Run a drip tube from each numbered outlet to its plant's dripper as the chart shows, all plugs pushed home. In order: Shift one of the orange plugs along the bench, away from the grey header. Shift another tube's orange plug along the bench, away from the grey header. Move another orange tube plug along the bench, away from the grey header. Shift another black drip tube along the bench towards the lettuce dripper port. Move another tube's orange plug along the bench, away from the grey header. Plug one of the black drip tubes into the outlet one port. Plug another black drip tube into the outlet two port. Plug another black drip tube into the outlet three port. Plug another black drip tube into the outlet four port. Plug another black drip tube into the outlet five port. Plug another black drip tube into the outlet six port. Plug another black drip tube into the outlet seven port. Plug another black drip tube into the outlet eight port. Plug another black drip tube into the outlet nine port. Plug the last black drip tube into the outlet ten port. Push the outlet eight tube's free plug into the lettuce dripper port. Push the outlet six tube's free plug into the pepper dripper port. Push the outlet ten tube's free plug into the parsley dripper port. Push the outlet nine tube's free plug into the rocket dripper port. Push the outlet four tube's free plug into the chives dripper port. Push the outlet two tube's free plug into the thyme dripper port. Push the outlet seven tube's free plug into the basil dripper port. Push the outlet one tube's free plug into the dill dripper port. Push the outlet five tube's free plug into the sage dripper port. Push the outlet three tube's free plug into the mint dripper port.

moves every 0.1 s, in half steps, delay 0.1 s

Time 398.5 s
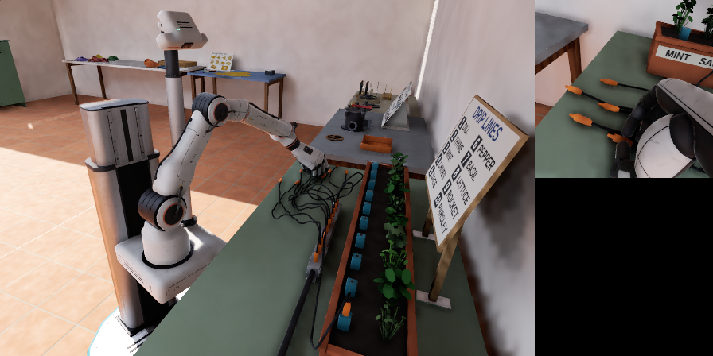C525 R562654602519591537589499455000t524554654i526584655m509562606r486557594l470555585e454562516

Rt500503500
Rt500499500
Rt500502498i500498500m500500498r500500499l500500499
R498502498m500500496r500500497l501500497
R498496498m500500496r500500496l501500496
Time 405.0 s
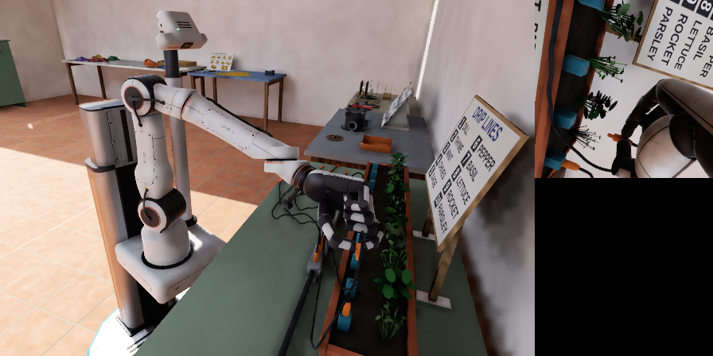C525 R547598383505533406600495504000t524557654i526583656m509564589r485561579l468559572e418543475

hold
hold
hold
R496500501
hold
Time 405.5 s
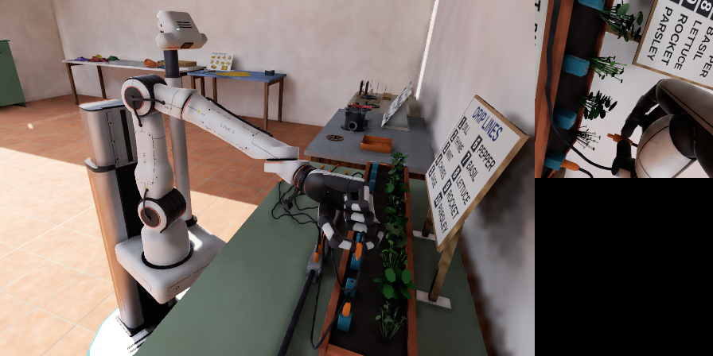C525 R547598383505533406600495504000t524557654i526583656m509564588r486561579l468559572e418543475

hold
hold
R498508500
R498520500
R500526500502500500500
R500524500
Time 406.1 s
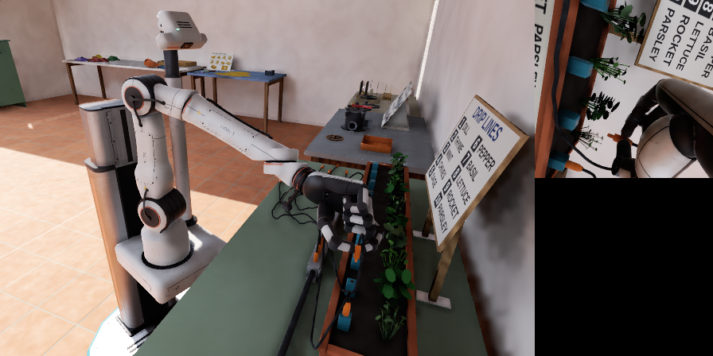C525 R546600384505533406600495504000t524557654i526583656m509564588r486561579l468559572e418543475

R498522500
R498524500502500502500
R498524500
R498524500
R498522500
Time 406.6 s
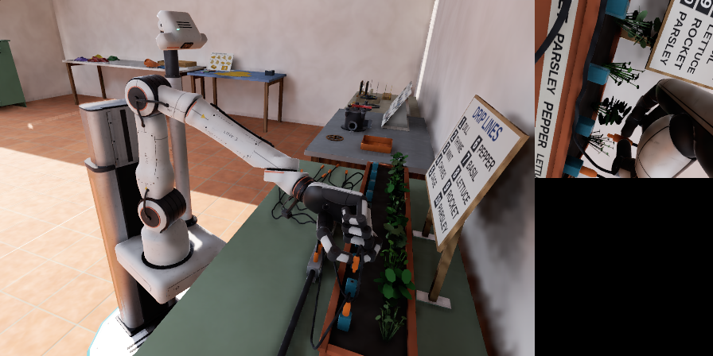C525 R547608383505535406600496504000t524557654i526583656m509564588r486561579l468559572e421543474

R498520500
R498512500502500500500
hold
hold
R498502500
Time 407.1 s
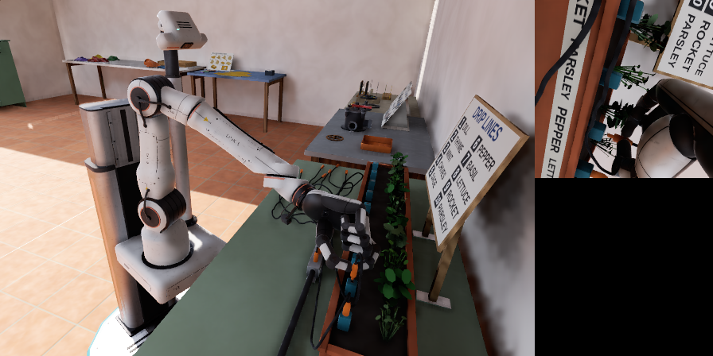C525 R547612383505535407600497504000t524557654i526583656m509564588r486561579l468559572e422543474

R498504500
R498506500
R498506500
R498506500
R498504500
